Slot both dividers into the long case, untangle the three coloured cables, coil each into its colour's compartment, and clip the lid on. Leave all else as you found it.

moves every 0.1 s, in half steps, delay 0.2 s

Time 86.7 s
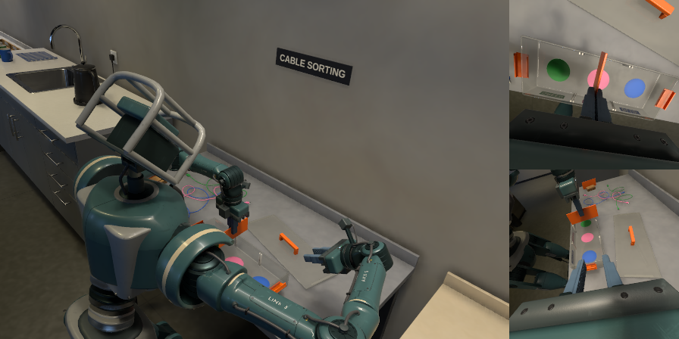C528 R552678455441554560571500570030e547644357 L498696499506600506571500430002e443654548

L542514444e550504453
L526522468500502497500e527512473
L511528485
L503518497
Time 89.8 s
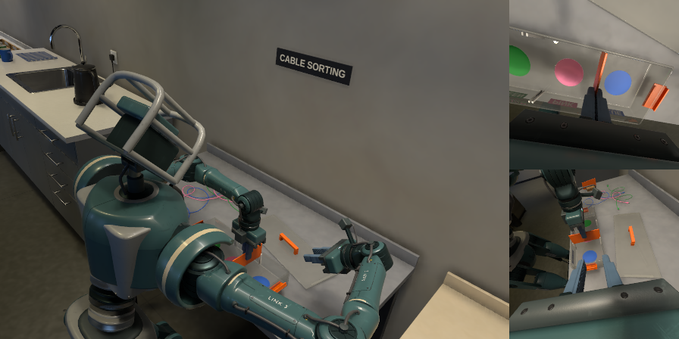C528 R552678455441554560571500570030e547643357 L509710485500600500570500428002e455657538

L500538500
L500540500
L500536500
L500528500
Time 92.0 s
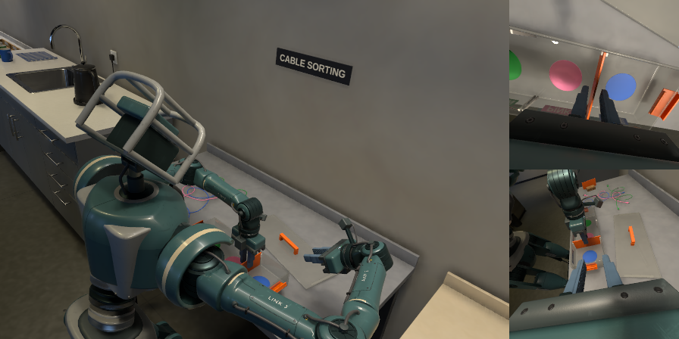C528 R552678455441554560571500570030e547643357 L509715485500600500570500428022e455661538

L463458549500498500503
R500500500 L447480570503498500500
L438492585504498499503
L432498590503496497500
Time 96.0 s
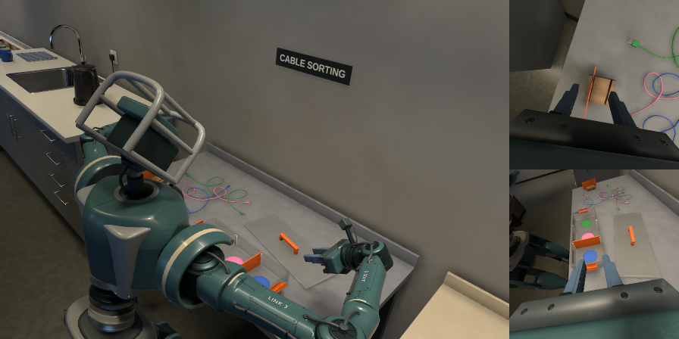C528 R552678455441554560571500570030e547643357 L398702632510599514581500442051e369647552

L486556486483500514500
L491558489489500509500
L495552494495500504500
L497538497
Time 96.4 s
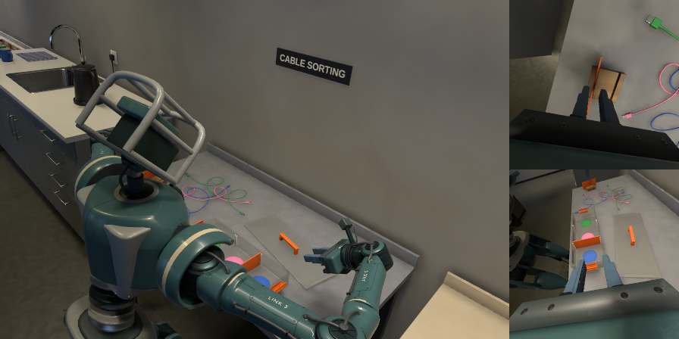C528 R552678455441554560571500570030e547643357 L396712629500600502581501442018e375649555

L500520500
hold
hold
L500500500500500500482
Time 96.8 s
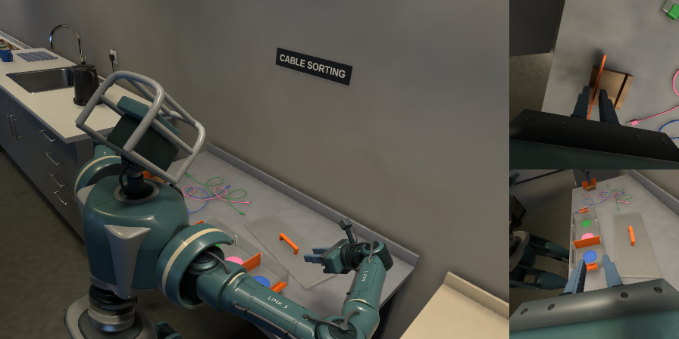C528 R552678455441554560571500570030e547643357 L395719628500600501581501442018e378652555

hold
hold
hold
hold
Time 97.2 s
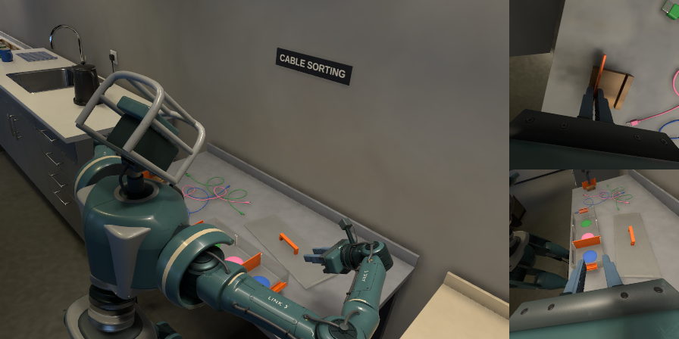C528 R552678455441554560571500570030e547643357 L395719628500600501581500442003e378652555

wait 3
L500478500
L500454500
L500426500
L503412497
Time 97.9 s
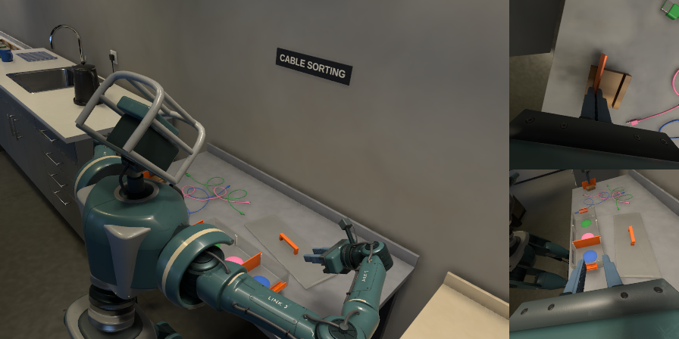C528 R552678455441554560571500570030e547643357 L395718628500600501581501442002e377652555

L510412487
L519426473
L536454452500502500500
L550478432499504498500
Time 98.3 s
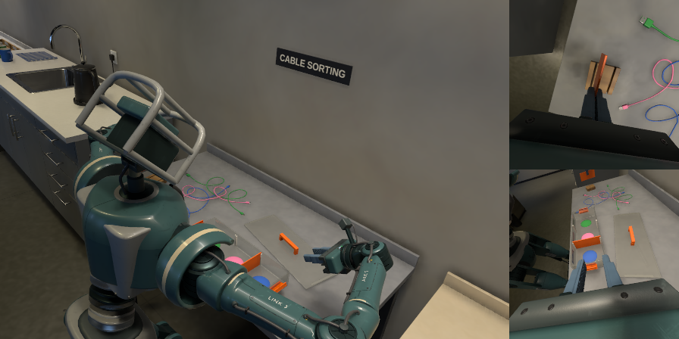C528 R552678455441554560571500570030e547643357 L396700627500600501581501442002e374646555

L561494417499504498500
L566502411500504497500
L569504408500504497500
L569504408500504497500
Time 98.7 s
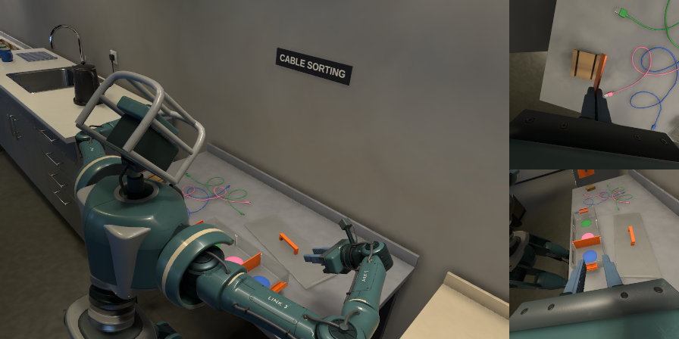C528 R552678455441554560571500570030e547643357 L405694614500600501580501440002e365645550

L569504411
L569504408499504498500
L568502410500504497500
L568504410500504497500
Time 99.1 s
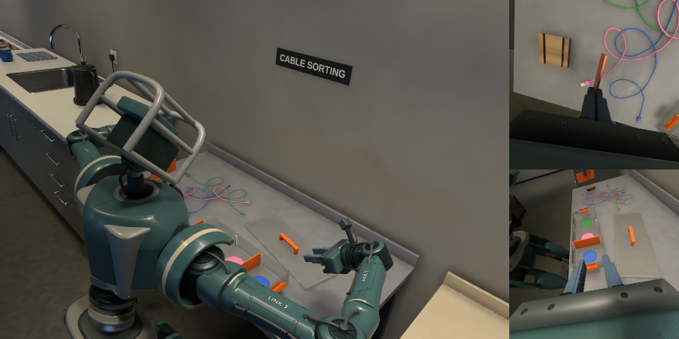C528 R552678455441554560571500570030e547643357 L420694596501600503579501438002e360645547

L569504411499504498500e519500513
L569502411499504498500e527498519
L569502411500504497500e535498520
L566502411
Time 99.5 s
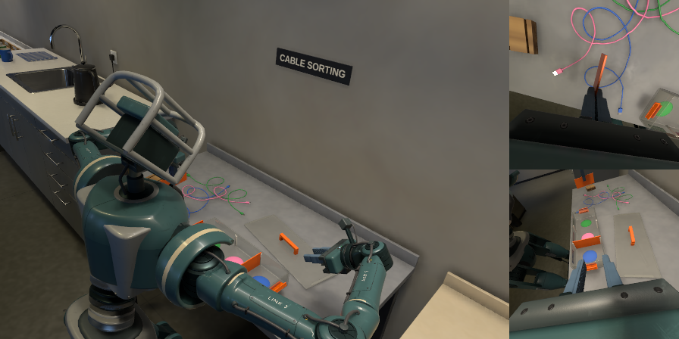C528 R552678455441554560571500570030e547643357 L434695577502600504577501436002e362645549

L566502411502504499500
L566502414
L567502412502504499500
L567502412500504497500
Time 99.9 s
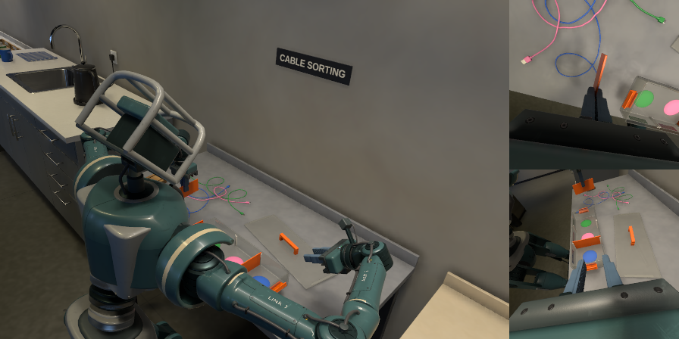C528 R552678455441554560571500570030e547643357 L448695558504600505575500434002e371646553

L566502411500504497500e590502521
L566502411499504498500e599502516
L566502414500504500500e606500511
L566502414502504499500
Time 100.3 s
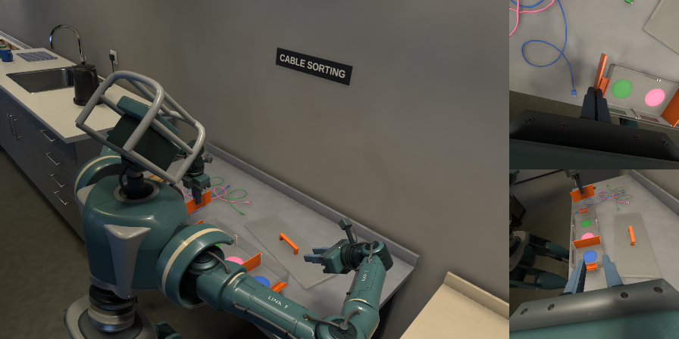C528 R552678455441554560571500570030e547643357 L463696539505600506573500432002e389647559

L566502414502504499500
L564502415500504497500
L555506428
L542512444500502497500
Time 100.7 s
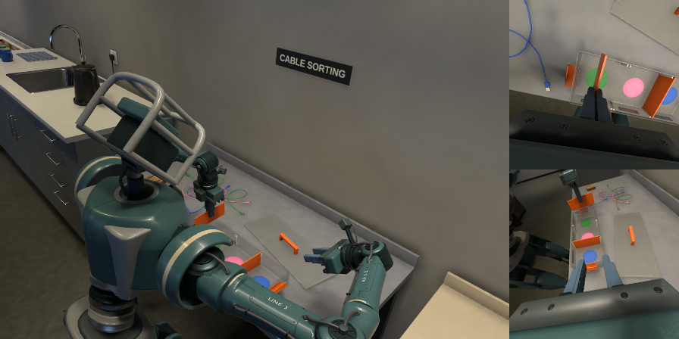C528 R552678455441554560571500570030e547644357 L477696520505600507571501430002e412647559

L524522467
L513528484
L503520495
hold
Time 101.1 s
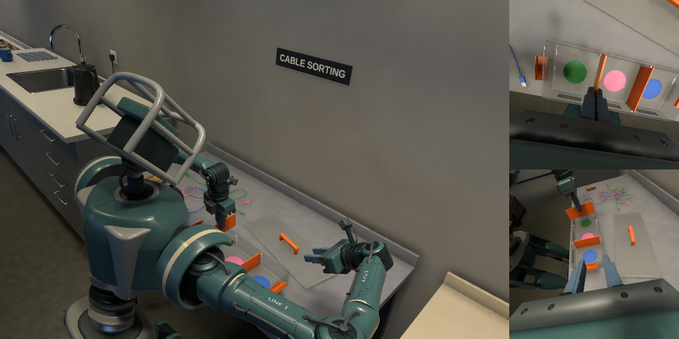C528 R552678455441554560571500570030e547644357 L486699508507599507570501429002e428649556

hold
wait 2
L500502500
L500508500
L500512500
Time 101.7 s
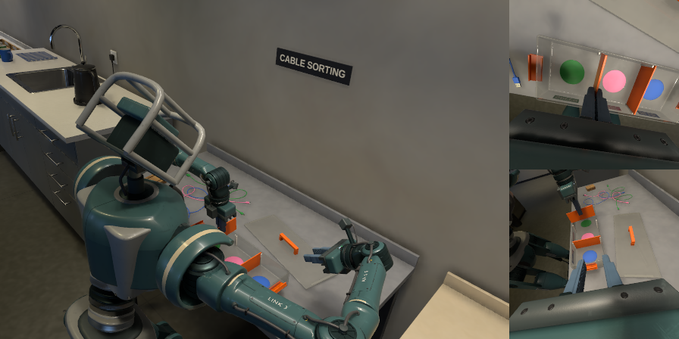C528 R552678455441554560571500570030e547644357 L486701508507599507570500429002e428651556

L501512502
L500510500
L497510497
L497510497498500501500
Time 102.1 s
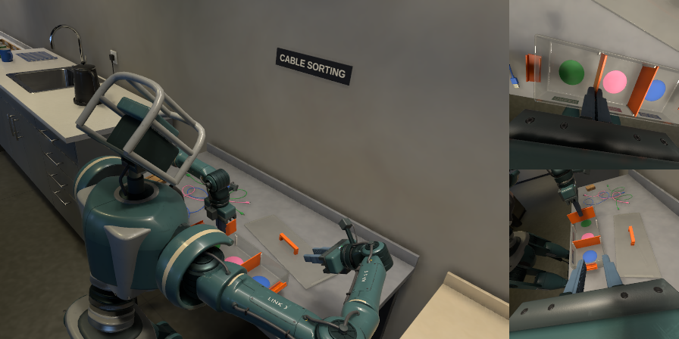C528 R552678455441554560571500570030e547644357 L487703508507599507570500429002e428652556

L497508497495500504500
L499508498494500508500
L501508502492498509500
L504508502491500508500
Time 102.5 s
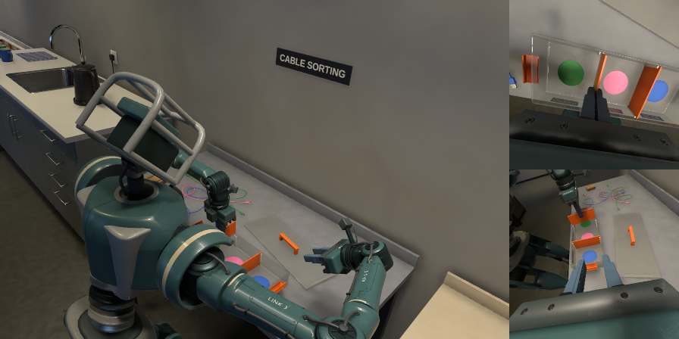C528 R552678455441554560571500570030e547644357 L486705507506600506570500429002e428653555

L504508502494500505500
L501510502497500503500
L501512502
L501512502
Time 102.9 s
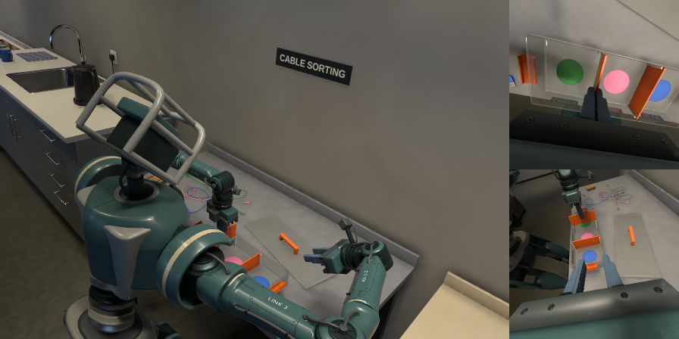C528 R552678455441554560571500570030e547644357 L487707508500600500570500429002e428654555

L501508502
hold
hold
L501512502
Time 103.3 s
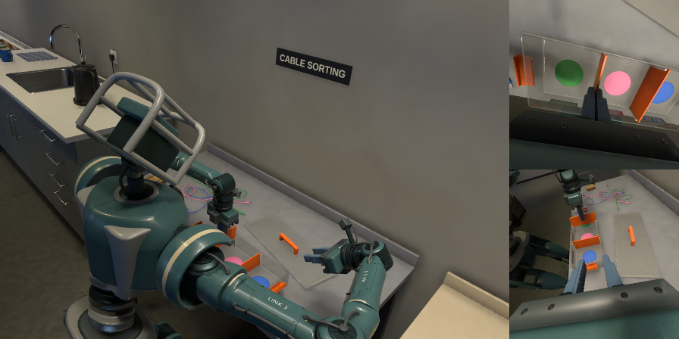C528 R552678455441554560571500570030e547644357 L487709508500600500570500429002e428655555

L501528502
L500540500
L500542500
L500536500
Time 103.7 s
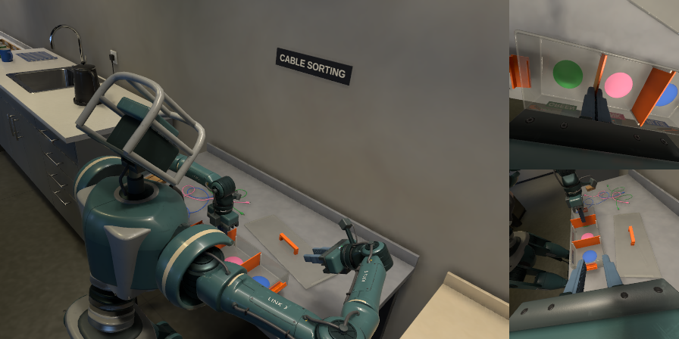C528 R552678455441554560571500570030e547644357 L487713508500600500571500429002e428657555

L500526500
L500514500
hold
hold
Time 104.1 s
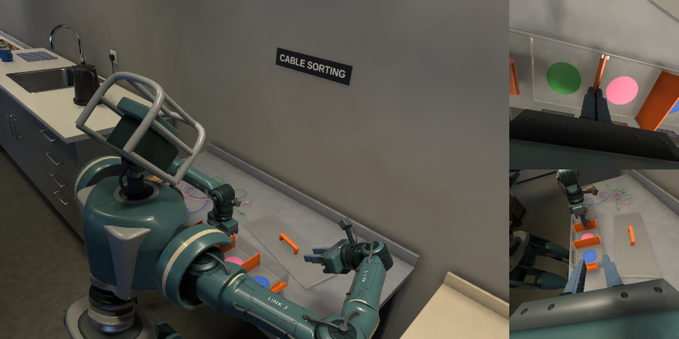C528 R552678455441554560571500570030e547644357 L487719508500600501571500429002e428661554

L500500500500500500500
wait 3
L500500500500500500520
hold
hold
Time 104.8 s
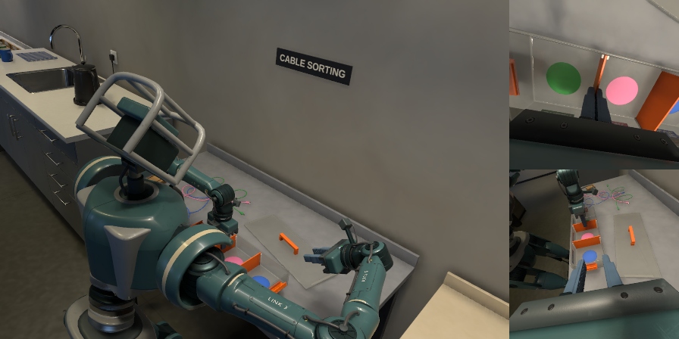C528 R552678455441554560571500570030e547644357 L487719508500600501571500429002e428661554

hold
hold
L500488500498500501500
L500470500
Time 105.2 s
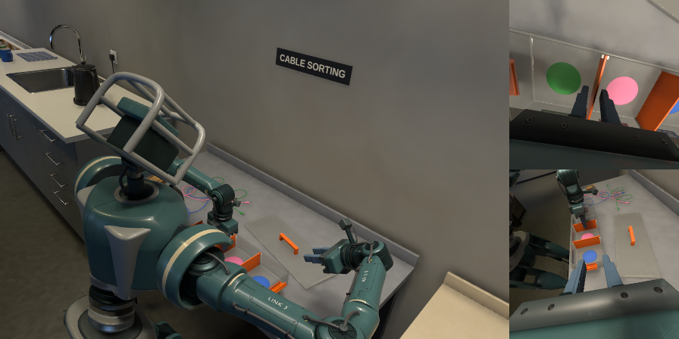C528 R552678455441554560571500570030e547644357 L487719508500600501571500429022e428661554

L498446501
L499430498
L500436500
L500454500
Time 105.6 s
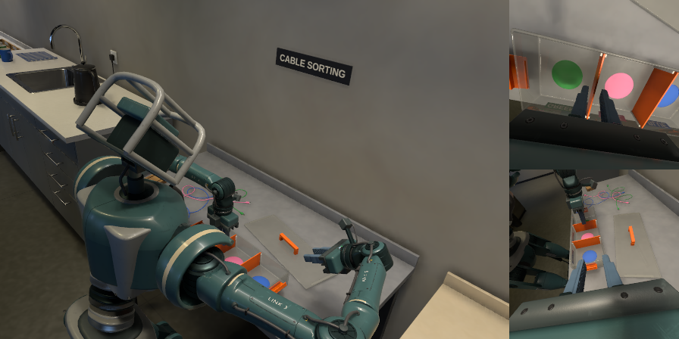C528 R552678455441554560571500570030e547644357 L487711508500600500571500429022e428658555

L493474504501512502500
L485488510501526502500
L474498519500544500500
L465498524500560500500
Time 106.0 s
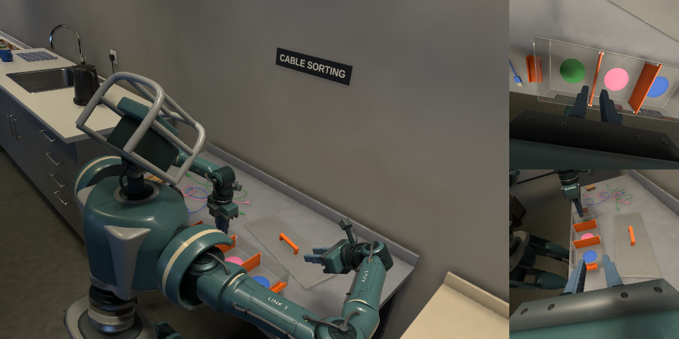C528 R552678455441554560571500570030e547644357 L486702508500600501566501425022e428653555

L458498527500570500500
L459498529500572500500
L459500529500572500500
L458500527500572500500
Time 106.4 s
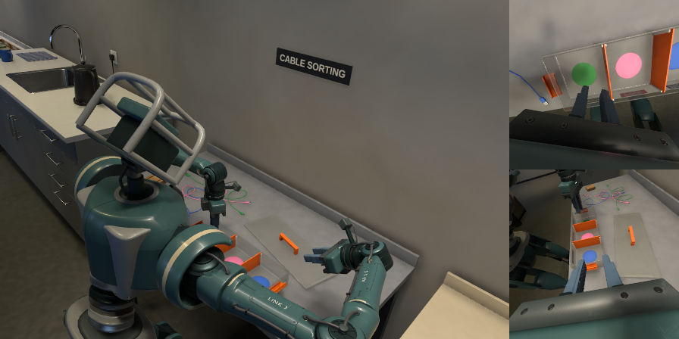C528 R552678455441554560571500570030e547644357 L478702514500600500528500404022e420652558

L458500527500572500500
R498500501 L459502529501572502500e444488505
R489502515497502500500 L461504528501572502500
R477506535496504498500 L461504528500572500500
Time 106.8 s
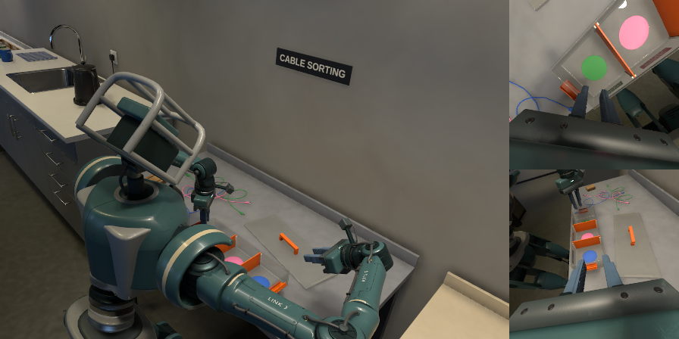C528 R552678455441554560571500570030e547644357 L470702520500600500476500403022e407651560

R459510563493506495500 L461506528500572500500
R445514587491510492500 L461506528500572500500
R434518602489512491500 L459508526500572500500
R431518607488512492500e537480581 L459508529500572500500
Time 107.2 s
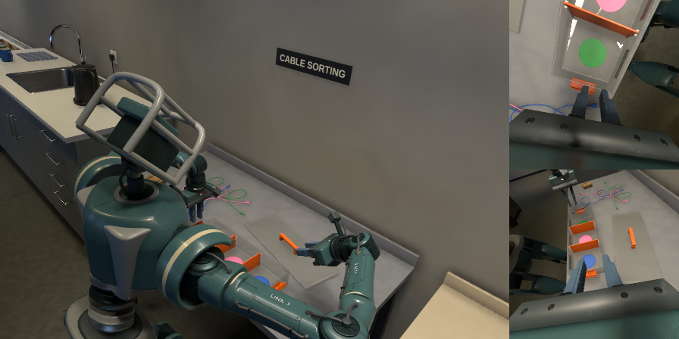C528 R546679465444558560573501568030e549644360 L461703526500600500431500428022e395650560

R428518610488512492500 L459510529501572502500
R429518611489514491500 L459510529501574502500
R429518611489514491500 L459512529500574500500
R431516607489514491500 L458514527500572500500
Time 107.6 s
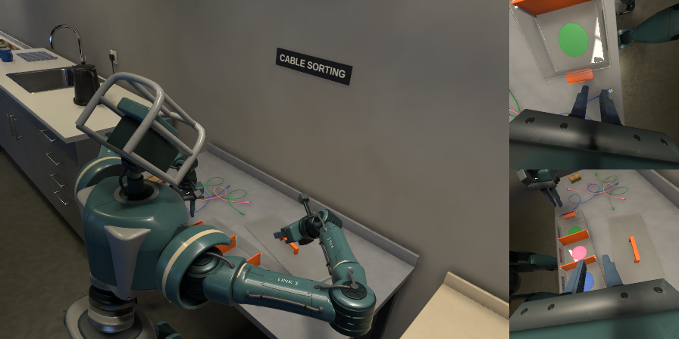C528 R531683487453566559579501561030e557640377 L452705531499600500404500472022e383650557

R433516603489512491500e496450639 L459514526500570500500
R439516595491512492500e483450632 L462512526500566500500
R452512577492510494500 L471510522500554500500
R470508551493508495500 L480508514500538500500
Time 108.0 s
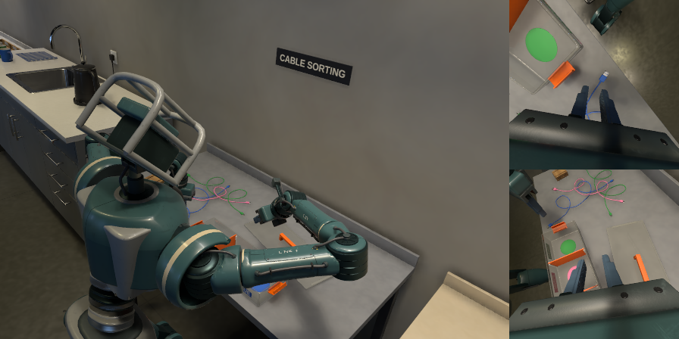C528 R516687510463573557584501554030e560632405 L444708537500600500403500524022e372649553

R486504527 L490504506501520502500
hold
R501500502
L500500500500500500500
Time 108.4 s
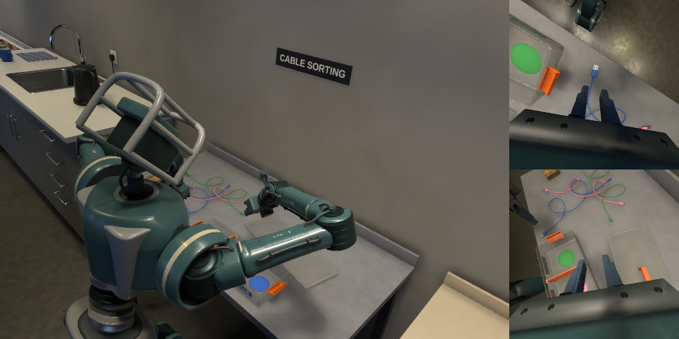C528 R510688519467576555586500550030e556626421 L440709540499600500411499546022e366648551

L500500500
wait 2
L504520505
L508542509500502500500
L509562514
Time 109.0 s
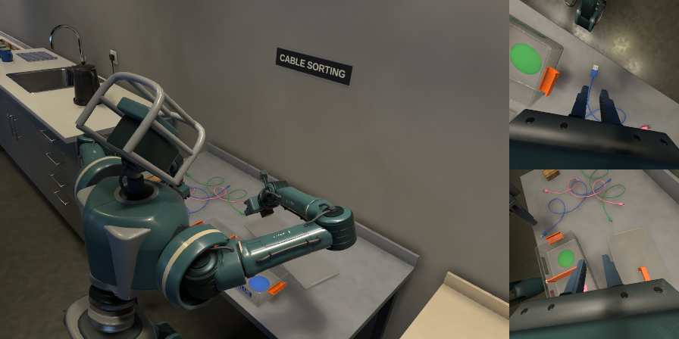C528 R510688519467576556586500550030e556626421 L440709540499600500411499546022e366648551

L507568512e514510507
L505562506
L503544503
L500524500
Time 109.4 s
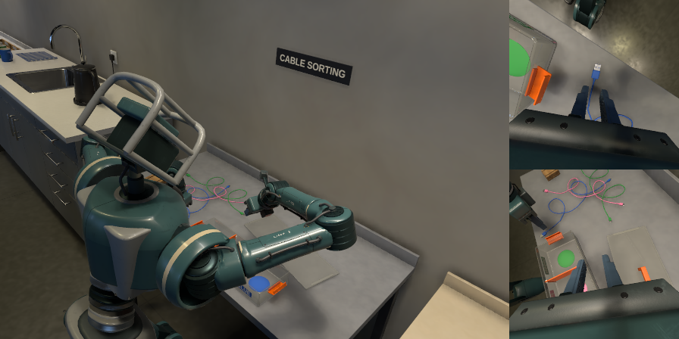C528 R510688519467576556586500550030e556626421 L441721542499600500412499547022e369651552

hold
hold
L500500500
L501504502
L500508500
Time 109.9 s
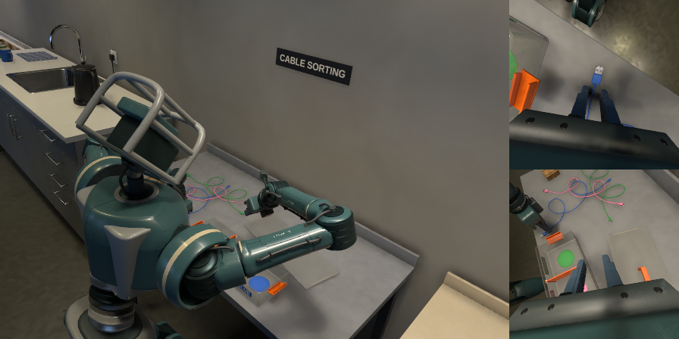C528 R510688519467576556586500550030e556626421 L442727542499600500412499547022e370652552

L500510500
L500510500
L500500500
hold
